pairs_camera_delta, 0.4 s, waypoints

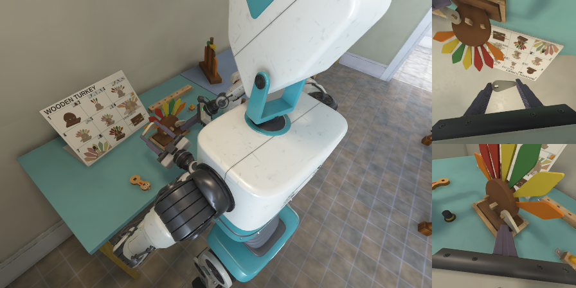R -169 -85 1102, -78 45 44, -9 -76 64, 0. L -260 -52 848, -75 -57 34, -64 75 -15, 68. Base. Camera 820, 7 -65 -75

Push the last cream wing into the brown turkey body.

R: position x=+5 y=+13 z=+10 rotation rx=-0.5 ry=+1.3 rz=-1.4 | L: position x=+24 y=+28 z=+112 rotation rx=-10.6 ry=+1.5 rz=-1.7 grip=-10 | base forward=+0 left=+0 turn_left=+0.0
